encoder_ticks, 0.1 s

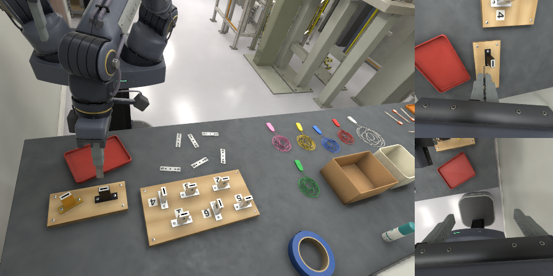R joints -27 17 -2 84 -18 88 27, 427 -127 317, 0 0 -100, 0 -100 0, 110. L joints -31 53 -16 70 -9 52 111, 606 15 131, 23 -6 -97, 97 -6 24, 2. Torso joints 534. Camera 930 92 575, -60 31 -73, 24 95 20
1742,2241,2030,3008,1848,3046,2361,110,1697,2646,1867,2842,1944,2642,3308,2,534

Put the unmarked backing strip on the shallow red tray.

1742,2241,2030,3007,1848,3045,2361,110,1669,2580,1858,3014,1910,2450,3296,0,534
